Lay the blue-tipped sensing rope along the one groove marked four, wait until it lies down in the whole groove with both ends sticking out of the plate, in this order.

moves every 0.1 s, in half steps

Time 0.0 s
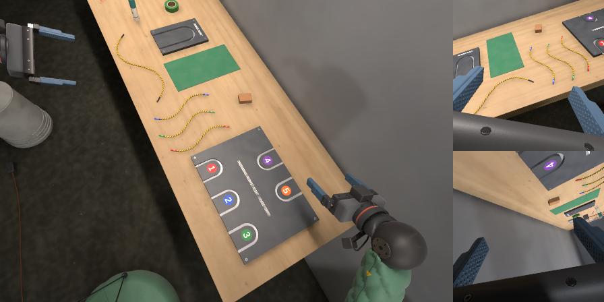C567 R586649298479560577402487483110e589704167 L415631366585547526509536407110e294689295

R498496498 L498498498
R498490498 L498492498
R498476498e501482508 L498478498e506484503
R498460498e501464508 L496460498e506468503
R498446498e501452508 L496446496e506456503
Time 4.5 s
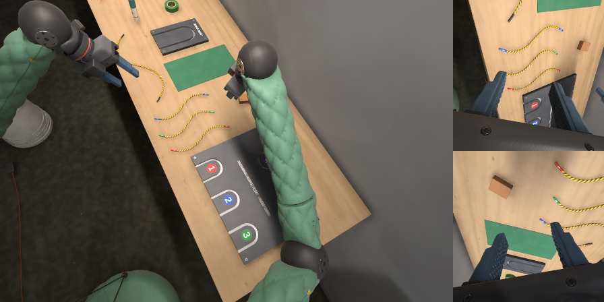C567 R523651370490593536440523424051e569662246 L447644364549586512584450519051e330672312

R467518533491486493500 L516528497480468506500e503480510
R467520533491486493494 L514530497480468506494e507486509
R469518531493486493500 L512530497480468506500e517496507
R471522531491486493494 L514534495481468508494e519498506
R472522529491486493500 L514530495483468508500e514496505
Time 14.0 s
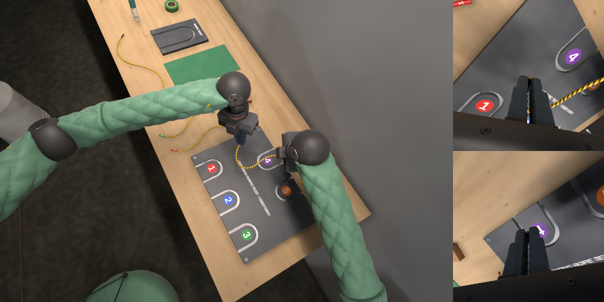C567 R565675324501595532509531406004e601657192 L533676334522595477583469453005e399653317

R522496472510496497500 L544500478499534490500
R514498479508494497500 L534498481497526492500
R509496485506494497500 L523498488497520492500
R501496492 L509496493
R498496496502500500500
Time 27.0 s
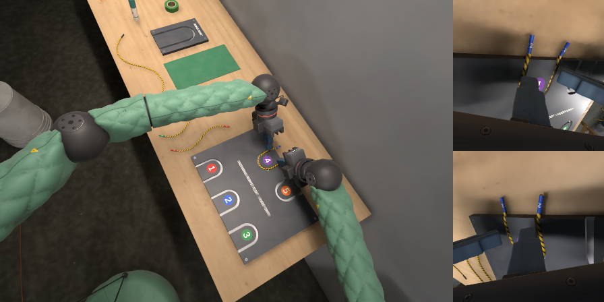C567 R566689324474583549541555427000e604659174 L558689335523583450541445427000e429631310

R496510496 L499510488
R496506498 L496506496
R498504498 L496504498
R498502498 L496502498
R498500498
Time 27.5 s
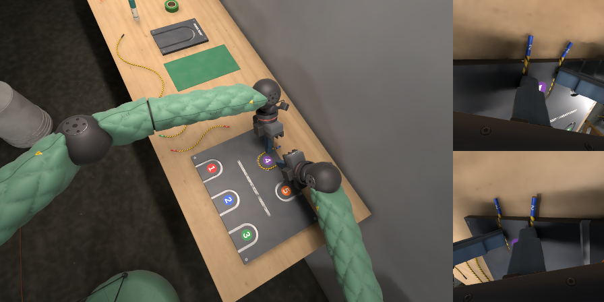C567 R566691324473583549540556427000e604660173 L559691333523583449540444427000e430632309

hold
R498500498500500500500 L498498496
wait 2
R499484494 L496484502
R505468488498500500510 L493466509500502500510
R512448475496500496500 L488446521504502504500
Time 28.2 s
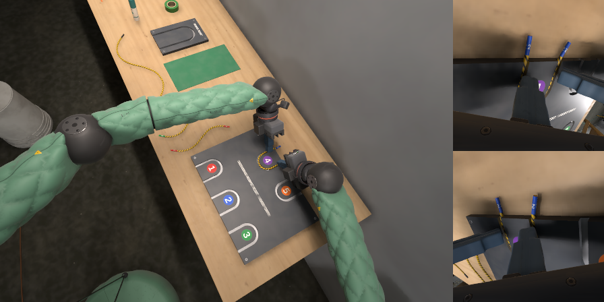C567 R567689323473583549540556427005e604658172 L558689335522583449540444427000e430631309

R515438465492500495521 L481436532509502509526
R520432458487500493500 L479432540511504513500
R522438456483500491518 L478438542511504515522
R524440456483500491500 L476440544513504515500
R524444456485500491510 L476442546513504513510
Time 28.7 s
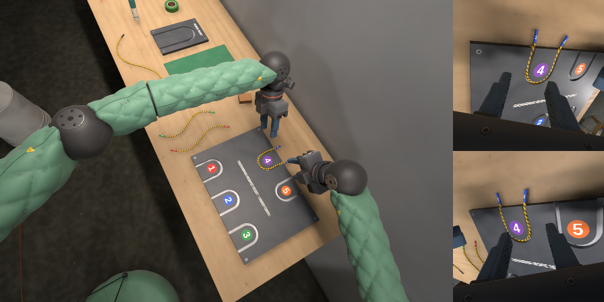C567 R573673313479589539543545421044e608648169 L554673345512589456543456421045e436618307

R521452462487500493500 L477452538509504511500
R513464471492500495500 L480466524507502507500
R505482484 L487480509
L490492501502500502500
R498496498
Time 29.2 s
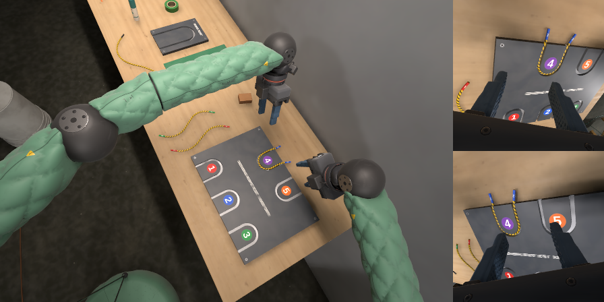C567 R576666307482593534544538419055e609643167 L551666352505592461544463418055e441612303

hold
hold
hold
hold
hold
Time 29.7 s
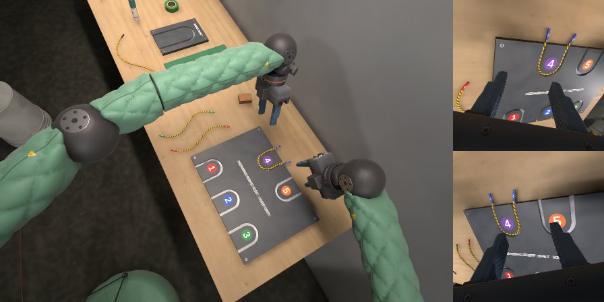C567 R576666307482593534544538419055e609643167 L551666352505592461544463418055e441612303

hold
hold
hold
hold
hold
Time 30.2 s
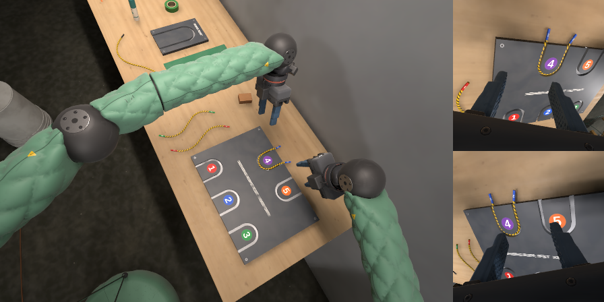C567 R576666307482593534544538419055e609643167 L552666352505592461544463418055e441612303

hold
hold
hold
hold
hold
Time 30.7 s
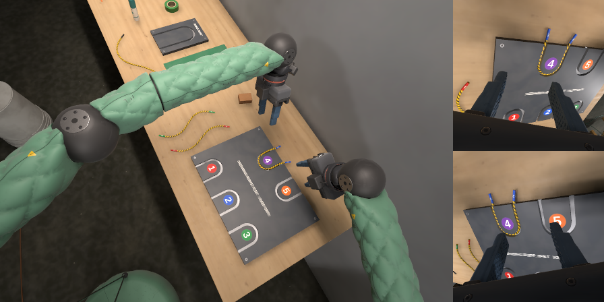C567 R576666307482593534544538419055e609643167 L551666352505592461544463418055e441612303

hold
hold
hold
hold
hold
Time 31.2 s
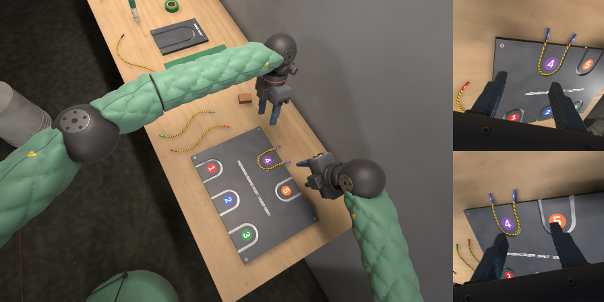C567 R576666307482593534544538419055e609643167 L552666352505592461544463418055e441612303

hold
hold
hold
hold
hold
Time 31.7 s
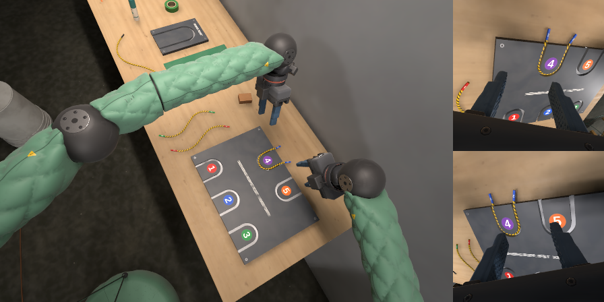C567 R576666307482593534544538419055e609643167 L552666352505592461544463418055e441612303

hold
hold
hold
hold
hold
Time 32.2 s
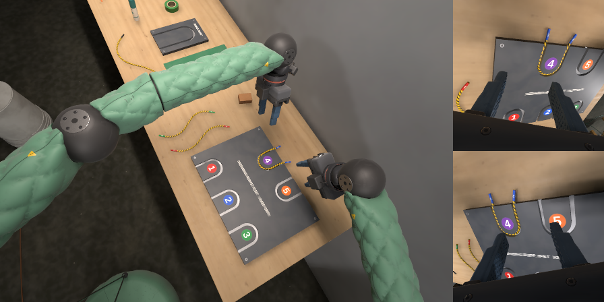C567 R576666307482593534544538419055e609643167 L552666352505592461544463418055e441612303

hold
hold
hold
hold
hold
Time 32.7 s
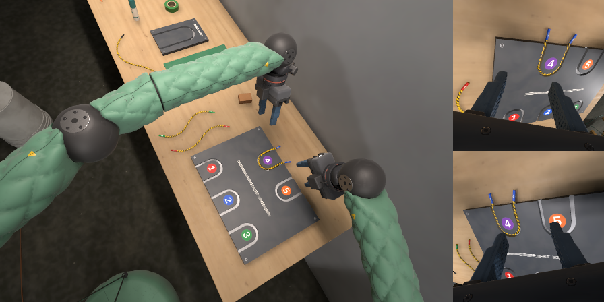C567 R576666307482593534544538419055e609643167 L552666352505592461544463418055e441612303

hold
hold
hold
hold
hold
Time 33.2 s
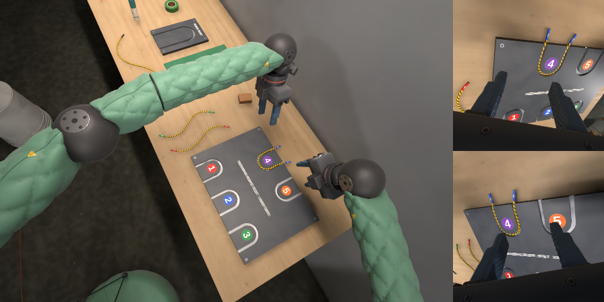C567 R576666307482593534544538419055e609643167 L552666352505592461544463418055e441612303

hold
hold
hold
hold
hold
